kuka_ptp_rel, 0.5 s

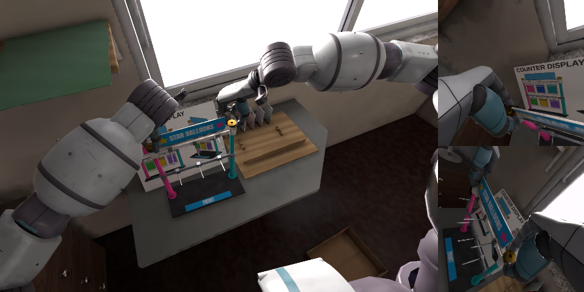R joints 125 25 -87 109 77 -64 38, 656 150 342, 0 0 -100, 64 77 -1, 11, tips 21 36 153, 24 79 154, 9 54 89. L joints 109 76 -66 126 59 -106 88, 617 429 345, 0 0 -100, -67 -74 0, 11, tips 22 -35 153, 23 -79 154, 8 -54 90. Torso joints 429. Base. Camera 132 279 865, 63 -9 -77, -20 -98 -5

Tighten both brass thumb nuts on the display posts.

R: PTP_REL {A1 3.54, A2 -8.36, A3 -3.41, A4 0.65, A5 -9.99, A6 -26.12, A7 50.55}
R: GRIP(0.0)
R: SET_thumb({thumb_x -0.3, thumb_y 1.6, thumb_z -0.2})
R: SET_index({index_x 0.2, index_y -1.3, index_z -0.1})
R: SET_middle({middle_x 0.1, middle_y 0.4, middle_z -5.6})
L: PTP_REL {A1 -3.72, A2 9.31, A3 2.12, A4 -4.07, A5 16.96, A6 31.98, A7 -49.95}
L: GRIP(0.0)
L: SET_thumb({thumb_x 0.9, thumb_y -2.5, thumb_z -0.5})
L: SET_index({index_x 0.2, index_y 0.9, index_z -0.3})
L: SET_middle({middle_x 0.1, middle_y -1.2, middle_z -5.0})
SET_torso({t1 1.6})
